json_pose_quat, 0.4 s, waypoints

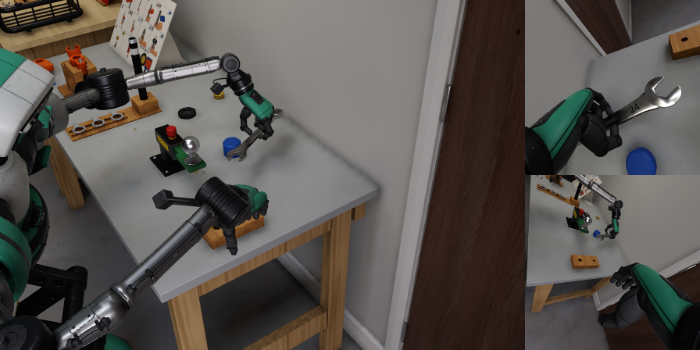R 540 -149 251, 4 13 -99, 34 93 14, 66, tips 15 6 125, 21 88 126, 4 88 126, -12 88 121, -27 87 109. L 657 404 84, -13 5 -99, -79 60 14, 10, tips 17 -29 108, 18 -63 109, 6 -45 63, -10 -43 56, -22 -42 51. Base. Camera 483 -895 946, 11 79 -61, 98 -18 -4
{"right": {"position": [0.540, -0.149, 0.251], "rotation": [0.008, 0.173, 0.982, 0.069], "gripper": 0.066, "thumb": [0.015, 0.006, 0.125], "index": [0.021, 0.088, 0.126], "middle": [0.004, 0.088, 0.126], "ring": [-0.012, 0.088, 0.121], "little": [-0.027, 0.087, 0.109]}, "left": {"position": [0.657, 0.404, 0.084], "rotation": [0.047, 0.445, -0.893, -0.054], "gripper": 0.010, "thumb": [0.017, -0.029, 0.108], "index": [0.018, -0.063, 0.109], "middle": [0.006, -0.045, 0.063], "ring": [-0.010, -0.043, 0.056], "little": [-0.022, -0.042, 0.051]}, "base": [0.000, 0.000, 0.000]}

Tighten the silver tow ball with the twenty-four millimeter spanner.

{"right": {"position": [0.540, -0.149, 0.250], "thumb": [0.016, 0.006, 0.125], "little": [-0.027, 0.088, 0.109]}, "left": {"position": [0.672, 0.436, 0.062], "rotation": [0.037, 0.639, -0.768, -0.027], "gripper": 0.000, "thumb": [0.019, -0.044, 0.099], "index": [0.019, -0.051, 0.104], "ring": [-0.010, -0.042, 0.056]}}
